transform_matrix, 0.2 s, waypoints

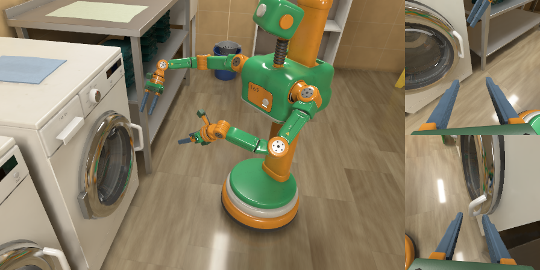R 444 -407 561, 59 28 -76, 43 -90 -1, 40. L 401 -126 558, 15 -79 -60, -98 -19 0, 55. Camera 946 705 1308, -49 -64 -59, -81 59 3
right matrix: 0.686 0.430 0.587 0.444 0.323 -0.903 0.285 -0.407 0.652 -0.006 -0.758 0.561; gripper: 0.040
left matrix: 0.114 -0.982 0.150 0.401 -0.590 -0.189 -0.785 -0.126 0.799 0.001 -0.601 0.558; gripper: 0.055

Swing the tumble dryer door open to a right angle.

right matrix: 0.686 0.430 0.586 0.445 0.322 -0.903 0.285 -0.407 0.652 -0.007 -0.758 0.541
left matrix: 0.114 -0.982 0.150 0.401 -0.590 -0.188 -0.785 -0.126 0.799 0.001 -0.601 0.537
